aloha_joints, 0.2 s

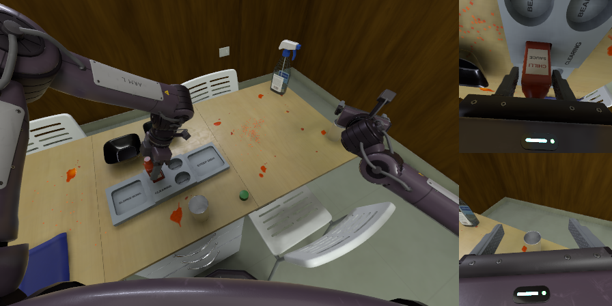R joints 25 64 -41 113 24 -66 60, 618 -392 221, 83 -47 -29, -50 -87 0, 110. L joints 112 14 -147 86 -73 29 90, 468 282 73, -28 41 -87, -83 -56 0, 55. Torso joints 657. Base. Camera 131 2 611, 61 3 -79, 4 -100 0
[1.957, 0.253, -2.560, 1.496, -1.281, 0.501, 1.573, 0.50, 0.431, 1.109, -0.715, 1.977, 0.419, -1.158, 1.050, 1.00, 0.657, 0.000, 0.000, 0.000]

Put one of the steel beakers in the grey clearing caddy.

[1.994, 0.227, -2.539, 1.479, -1.325, 0.548, 1.549, 0.50, 0.430, 1.110, -0.715, 1.977, 0.419, -1.159, 1.050, 1.00, 0.657, 0.000, 0.000, 0.000]
